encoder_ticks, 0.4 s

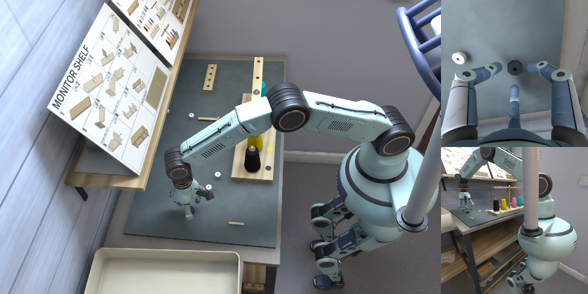R joints -14 47 66 -2 59 -26, 604 152 919, 1 0 -100, 76 65 1, 50, tips 0 -33 147, 28 17 146, -29 16 146. Torso joints 283. Base. Camera 374 771 2053, 10 -61 -79, -100 -6 -8
1891,2588,2800,2025,2718,1757,50,0,-33,147,28,17,146,-29,16,146,283,0,0,2048

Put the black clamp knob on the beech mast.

1893,2605,2801,2025,2700,1756,50,0,-33,147,28,17,146,-29,17,146,283,0,0,2048
